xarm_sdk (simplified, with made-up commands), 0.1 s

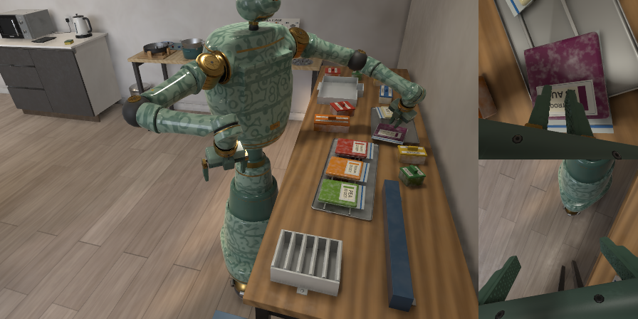R 294 -397 1094, -31 14 -94, 42 91 0, 110. L 412 549 943, -34 26 -90, 92 -10 -38, 20. Base. Camera 972 -904 1702, -64 54 -55, 67 74 -6
right.set_servo_cartesian([294.1, -397.4, 1094.1, -179.9, -20.2, 155.0])
right.set_gripper_position(850)
left.set_servo_cartesian([411.9, 549.2, 943.5, -157.4, -11.7, 78.8])
left.set_gripper_position(152)
base.move(0.0, 0.0, 0.0)

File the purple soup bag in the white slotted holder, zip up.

right.set_servo_cartesian([294.1, -397.3, 1094.1, -179.9, -20.2, 154.9])
left.set_servo_cartesian([417.1, 526.5, 947.7, -150.8, -11.8, 64.9])
base.move(0.0, 0.1, 0.0)
